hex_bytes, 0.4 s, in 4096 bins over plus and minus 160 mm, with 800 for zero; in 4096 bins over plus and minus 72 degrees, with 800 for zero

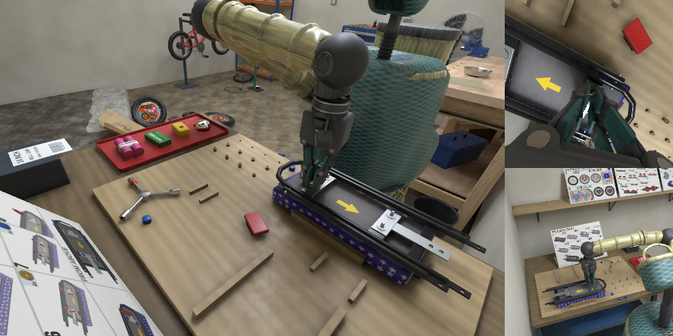R 146 321 445, 0 100 0, -82 0 57, 9. Camera 415, 3 56 83, 100 -5 0

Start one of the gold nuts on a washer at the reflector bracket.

8037DE8227FD7FF928F0F
